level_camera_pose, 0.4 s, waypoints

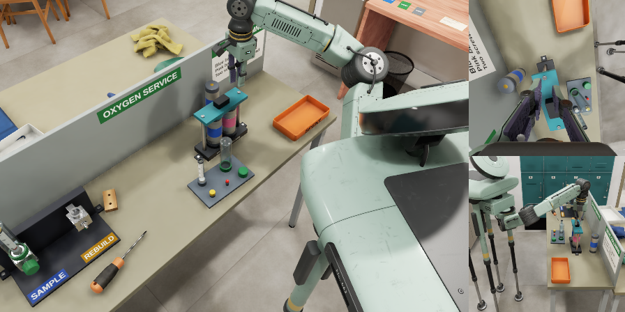R 32 723 891, 0 100 0, 51 0 -86, 18. Base. Camera 961, 2 78 63, 100 -3 0
R508681473500600500551500414018 B500500500

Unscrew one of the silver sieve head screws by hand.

R509686474500600500518500402018
